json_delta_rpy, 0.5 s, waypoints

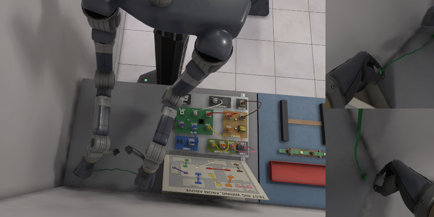R 665 -152 73, 20 -60 -77, 95 32 0, 17, tips 15 24 124, 15 70 125, 6 43 74, -10 40 66, -22 39 59. L 581 133 143, 0 -7 -100, -100 -2 0, 3, tips 15 -33 124, 16 -58 125, 6 -44 66, -10 -42 58, -21 -41 52. Base. Camera 499 195 1206, -22 -9 -97, -39 92 1

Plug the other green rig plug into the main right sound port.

{"right": {"position": {"x": 2.9, "y": 0.4, "z": -29.2}, "rotation": {"roll": -0.3, "pitch": -0.5, "yaw": 0.9}, "thumb": {"thumb_x": 0.2, "thumb_y": 0.3, "thumb_z": -0.2}, "index": {"index_x": -0.4, "index_y": 0.2, "index_z": -0.1}, "middle": {"middle_x": -0.2, "middle_y": 0.5, "middle_z": -0.5}, "ring": {"ring_x": -0.1, "ring_y": 0.1, "ring_z": -0.6}, "little": {"little_x": 0.2, "little_y": 0.0, "little_z": 0.1}}, "left": {"position": {"x": 0.6, "y": -1.9, "z": 2.4}, "rotation": {"roll": -2.0, "pitch": -0.3, "yaw": -0.5}, "grip": 0.00, "thumb": {"thumb_x": 0.7, "thumb_y": -6.5, "thumb_z": -2.3}, "index": {"index_x": 1.5, "index_y": 5.9, "index_z": -1.9}, "middle": {"middle_x": -0.1, "middle_y": 0.0, "middle_z": 0.7}, "ring": {"ring_x": -0.6, "ring_y": 0.4, "ring_z": 0.5}, "little": {"little_x": 0.5, "little_y": 0.0, "little_z": 0.0}}, "base": {"forward": -0.1, "left": 0.1, "turn_left": 0.0}}
